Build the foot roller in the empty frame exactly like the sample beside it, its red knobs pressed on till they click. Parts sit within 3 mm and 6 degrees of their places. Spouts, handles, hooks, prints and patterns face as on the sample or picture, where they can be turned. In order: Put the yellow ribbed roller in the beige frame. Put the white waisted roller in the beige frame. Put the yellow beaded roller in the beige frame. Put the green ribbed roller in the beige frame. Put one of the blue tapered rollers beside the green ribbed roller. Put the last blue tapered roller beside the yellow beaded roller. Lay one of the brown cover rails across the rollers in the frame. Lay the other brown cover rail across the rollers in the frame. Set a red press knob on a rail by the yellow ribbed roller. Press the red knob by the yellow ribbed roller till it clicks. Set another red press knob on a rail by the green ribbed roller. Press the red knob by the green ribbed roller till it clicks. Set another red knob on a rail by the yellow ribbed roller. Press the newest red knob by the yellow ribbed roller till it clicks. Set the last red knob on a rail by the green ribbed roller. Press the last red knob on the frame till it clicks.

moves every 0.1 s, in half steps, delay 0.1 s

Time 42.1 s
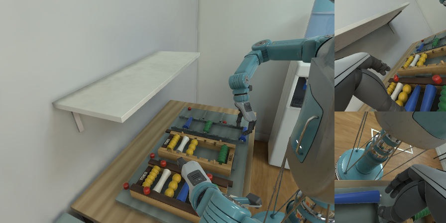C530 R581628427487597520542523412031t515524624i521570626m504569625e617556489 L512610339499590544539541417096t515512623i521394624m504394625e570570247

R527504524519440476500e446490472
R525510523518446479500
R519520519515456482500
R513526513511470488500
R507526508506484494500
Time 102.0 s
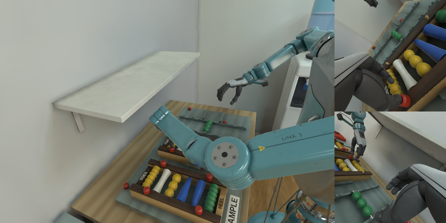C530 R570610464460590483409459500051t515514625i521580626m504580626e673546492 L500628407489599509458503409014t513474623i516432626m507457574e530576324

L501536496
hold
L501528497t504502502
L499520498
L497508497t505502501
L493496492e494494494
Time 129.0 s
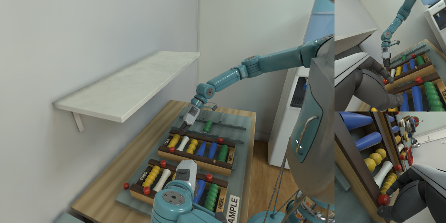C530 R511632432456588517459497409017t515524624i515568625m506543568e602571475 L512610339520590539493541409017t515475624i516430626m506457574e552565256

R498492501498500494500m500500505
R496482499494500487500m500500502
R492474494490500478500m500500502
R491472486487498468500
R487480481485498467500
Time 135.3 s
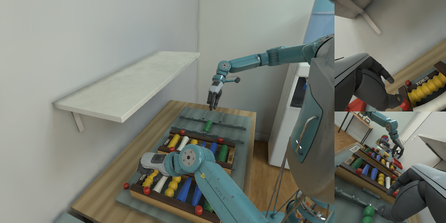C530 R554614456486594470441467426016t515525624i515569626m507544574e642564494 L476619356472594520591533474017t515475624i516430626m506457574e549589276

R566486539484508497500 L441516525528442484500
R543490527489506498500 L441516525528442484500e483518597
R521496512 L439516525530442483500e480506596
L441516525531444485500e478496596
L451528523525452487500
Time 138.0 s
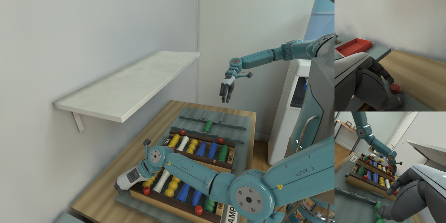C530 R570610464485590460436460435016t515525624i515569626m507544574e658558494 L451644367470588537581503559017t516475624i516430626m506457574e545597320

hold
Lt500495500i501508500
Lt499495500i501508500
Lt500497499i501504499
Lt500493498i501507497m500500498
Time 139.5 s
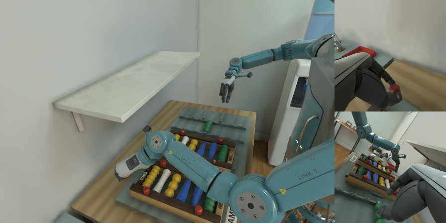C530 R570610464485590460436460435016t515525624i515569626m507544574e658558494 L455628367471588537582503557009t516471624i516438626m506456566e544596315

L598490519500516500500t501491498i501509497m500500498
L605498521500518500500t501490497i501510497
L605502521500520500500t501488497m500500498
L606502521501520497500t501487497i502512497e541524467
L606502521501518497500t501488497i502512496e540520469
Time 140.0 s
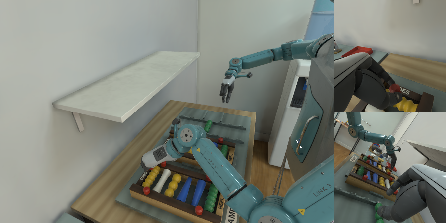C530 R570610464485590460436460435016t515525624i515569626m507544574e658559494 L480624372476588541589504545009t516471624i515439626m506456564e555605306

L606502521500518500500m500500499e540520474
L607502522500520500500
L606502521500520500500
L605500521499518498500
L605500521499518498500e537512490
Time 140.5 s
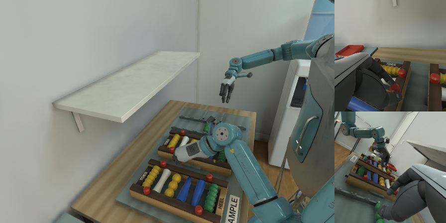C530 R570610464485590460436460435016t515525624i515569626m507544574e658559495 L509625377483588544596504529008t516470624i516439626m507455563e566610299

L603502522500518500500e536510488
L599504519500518500500e537510490
L581510514501514497500t501490497i501510497
L557518512501510497500t501494498i501507498
L530520507500506500500t501495499i501505499m500500501
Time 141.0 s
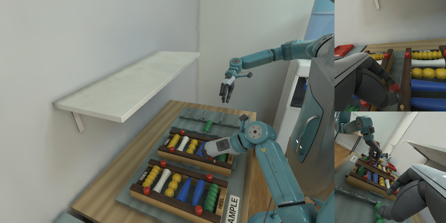C530 R570610464485590460436460435016t515525624i515569626m507544574e658558494 L535625382491588546599503514009t516471624i515439625m507455563e576613296

L511516502m500500502
L502510499
L500506500m500500502
hold
hold
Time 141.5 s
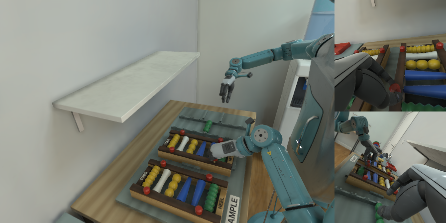C530 R570610464485590460436460435016t515525624i515569626m507544574e658558494 L539629383492588547599503511009t516471624i516438626m507455565e579614295

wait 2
L500502500
L500506500
L499508498
L499510498
L500512500
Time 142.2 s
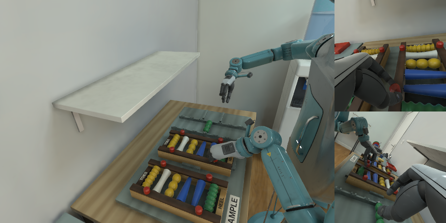C530 R570610464485590460436460435016t515525624i515569626m507544574e658558494 L539630383492588547599503511009t516471624i516438626m507455565e579614295

L500512500
L500508500t500496499i500505499
Lt500499500i500502500
Lt500501500i500499500
Lt500502500
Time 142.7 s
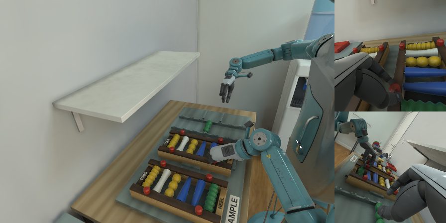C530 R570610464485590460436460435016t515525624i515569626m507544574e658558494 L539632383492588547599503511010t516471624i515437626m507455565e580614294

Lt500502500i500498500
Lt500503500i500498500
Lt500504500i500494500m500500501
Lt500502500i500496499m500500502
Lt499500500
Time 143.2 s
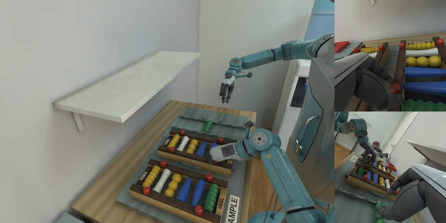C530 R570610464485590460436460435016t515525624i515569626m507544574e658558494 L539632383492588547599503511015t516475625i516434626m507455566e580614294

Lm500502505
hold
L500492500494506500500m500501504
L499482503487512500500
L492472507477522501500m500500502
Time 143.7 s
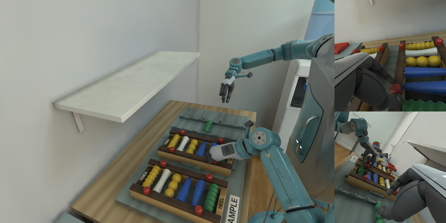C530 R570610464485590460436460435016t515525624i515569626m507544574e658558494 L539631382493589544600504508016t515475625i516431625m507457572e579614294

L484470510469530502500m500499502
L475480513465532503500e429480535
L471494514465532503500
L479508507473526501500
L492516503483518500500
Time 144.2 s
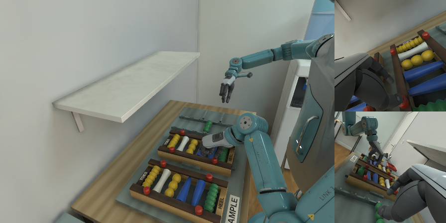C530 R570610464485590460436460435016t515525624i515569626m507544574e658558494 L534627384499598518598505481016t515475625i516431625m507456574e564610302

L499520496492508501500
L501526496
L500530494
L500534494t498501500
hold
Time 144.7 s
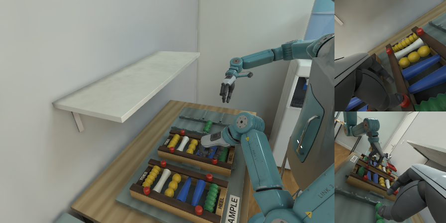C530 R570610464484590460436460435016t515525624i515569626m507544574e658558494 L534628384500599514597503475015t517473624i516431625m507456574e562609303

Lt497502501
hold
Lt496503502
L496530495t496504502
L497524497t495504502
L497516499t495504502
L502504499t495504502
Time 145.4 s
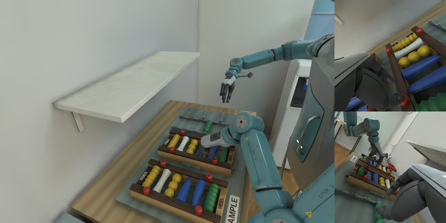C530 R570610464485590460436460435016t515525624i515569626m507544574e658559494 L534628384501599514597503475014t517473624i516431625m507456574e562609303

R498500501 L508494499t495504501
L520494497
L528500495t499501500
L523514494t502498499
L511524496t503498499
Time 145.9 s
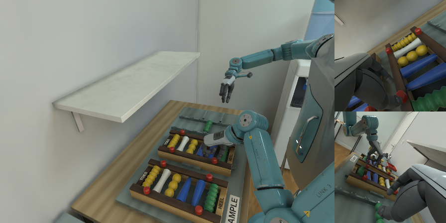C530 R570610464485590460436460435016t515525624i515569626m507544574e658559494 L537627384500599513597503475018t512477625i516431625m507456574e563610304

L504526499
L500518500
L500510500
hold
hold
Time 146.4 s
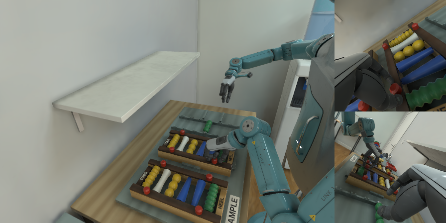C530 R570610464485590460436460435016t515525624i515569626m507544574e658558494 L539632383500599513597504475016t515475624i516431625m507456574e566611302

Lt501497500i500502500
Lt501495500i500504500
Lt500495500i499504500
Lt500495500i500505500
Lt500501500i500505500
Lt500501500i500505500
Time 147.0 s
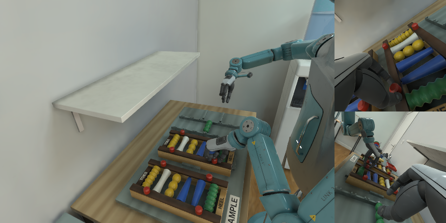C530 R570610464485590460436460435016t515525624i515569626m507544574e658559494 L539632383500599513597504475010t515471625i515435625m507456574e566611302

Lt500496499i500503499
Lt500493499m500500497
Lt501492499i501503499
L502496499i501504499m500500497e492496503
L500494500t501495499m500500497
Lt500495499
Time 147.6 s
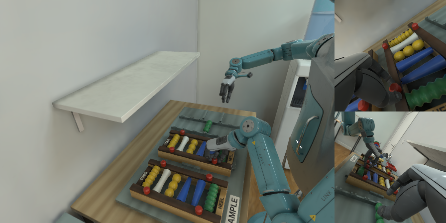C530 R570610464485590460436460435016t515525624i515569626m507544574e658559494 L539632383500599513597503475008t515469625i515436626m507456571e565610302

L500494500
hold
hold
Lt500496499i500504499
Lt500499500i500501500
Lt500501500i500499500
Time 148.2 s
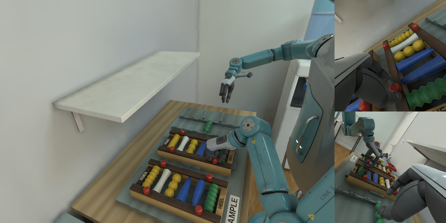C530 R570610464485590460436460435016t515525624i515569626m507544574e658559495 L539632383500599513597504475009t515470625i515436626m507456569e565610302

Lt500501500i500499500
Lt500502500i500498500
Lt500502500i500497500
Lt500505500i500495500m500500501
L500502500i500497499m500500502
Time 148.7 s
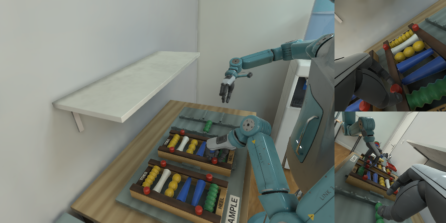C530 R570610464485590460436460435016t515525624i515569626m507544574e658559495 L539631383500599513597504475013t515473625i515433626m507456569e565610302

Lt501502499m500501503
Lm500501503
L500498500m499500502
L500492500m499500502
L500484500500502500500m500499502
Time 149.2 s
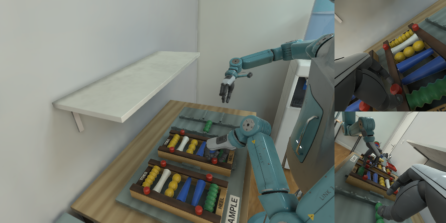C530 R570610464485590460436460435016t515525624i515569626m507544574e658559494 L539631383500599513597504475017t515475624i516431625m506457573e565610302

L496472493501508504500
L490462484504514507500t500504500i500496500
L481464470510520509500t500510500i500491500
L475468458511524513500t500515500i500486500
L469472447512528515500
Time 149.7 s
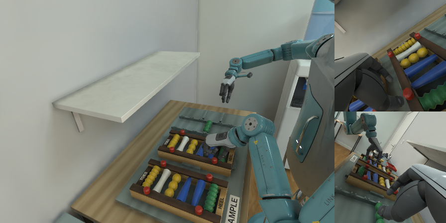C530 R570610465485590460436460435016t515525624i515569626m507544574e658559494 L536623379496598518593510464026t515482624i515424625m507456574e562607296

L468474443512530515500
L466476444513530513500t500502500e491418381
L466476444513530513500e493404388
L466474444512528515500e500394396
L467474446512528515500
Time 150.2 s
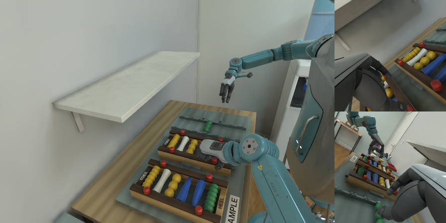C530 R570610464485590460436460435016t515525624i515569626m507544574e658559494 L527616365490595530578527443040t515491624i515416625m507456574e559589266

L468476450513528513500
L471480453512526511500
L479484465510518509500
L487490479504512507500
L495496491
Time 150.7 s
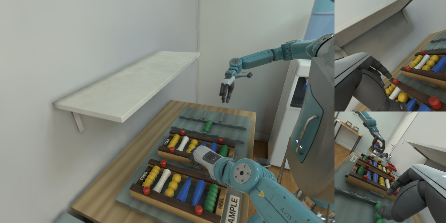C530 R570610464485590460436460435016t515525624i515569626m507544574e658558494 L520610353487590541561540431040t515491624i515416625m507456574e560562249

L497498497
hold
hold
hold
hold
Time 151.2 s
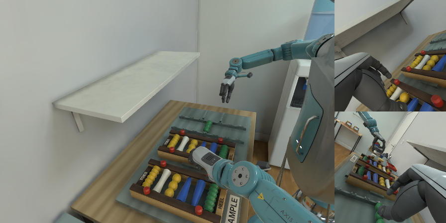C530 R570610464485590460436460435016t515525624i515569626m507544574e658558494 L519610353487590541559540430040t515491624i515416625m507456574e560560248

hold
hold
hold
hold
hold
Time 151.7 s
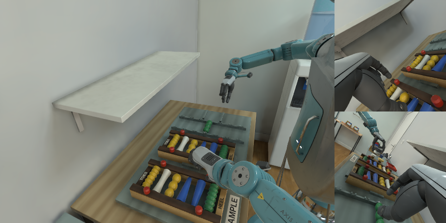C530 R570610464485590460436460435016t515525624i515569626m507544574e658558494 L519610353487590541559540430040t515491624i515416625m507456574e560560248

done
